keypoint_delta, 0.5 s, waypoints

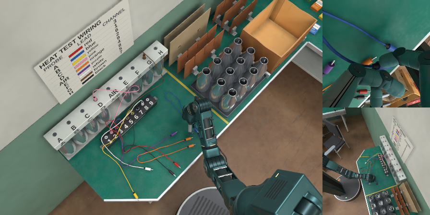R 172 1456 505, 15 95 -27, 66 -30 -69, 24, tips 0 30 106, 12 7 135, -14 8 139. Base. Camera 1505, 1 92 39, 100 -1 0

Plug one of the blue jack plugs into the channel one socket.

R436490440394478552380519577t500500499i492495495m514492489 B500500500
